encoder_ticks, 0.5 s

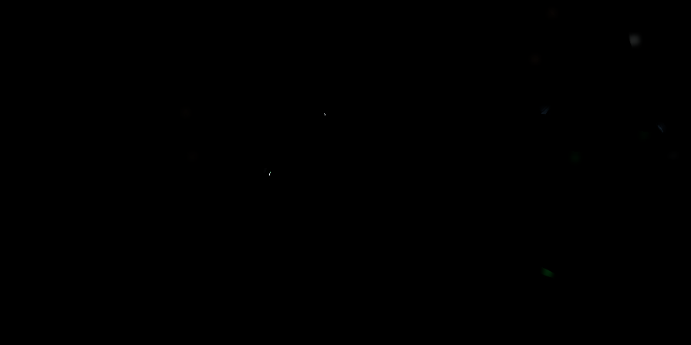R joints 47 62 -16 108 -146 96 46, 796 -650 1280, 65 -45 -61, -57 -82 0, 91. L joints 78 -5 -59 75 38 -69 163, 919 -371 1252, 65 -49 -58, -74 -25 -63, 110. Torso joints 717. Camera 698 -24 2345, 22 -26 -94, -96 -25 -15
2581,2756,1872,3279,385,3136,2570,91,2933,1987,1373,2902,2479,1261,3904,110,717

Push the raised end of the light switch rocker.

2583,2760,1874,3303,394,3160,2581,110,2934,1986,1373,2901,2479,1261,3903,110,717
